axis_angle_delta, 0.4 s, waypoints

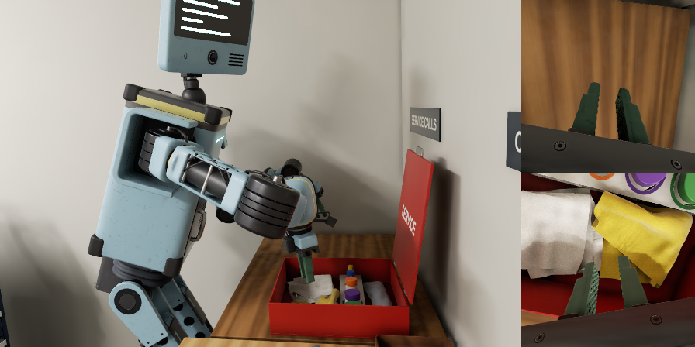R 365 -179 853, 12 1 -99, 28 -96 2, 24. L 466 319 877, 49 7 -87, 81 -40 43, 20. Base. Camera 285 -1179 1285, -2 99 -16, 100 1 -6

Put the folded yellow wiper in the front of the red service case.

right position: 1.3 0.4 -1.2; rotation: -0.07 0.05 1.00 25.1
left position: 0.0 0.0 0.0
base: 0.0 0.0 0.0
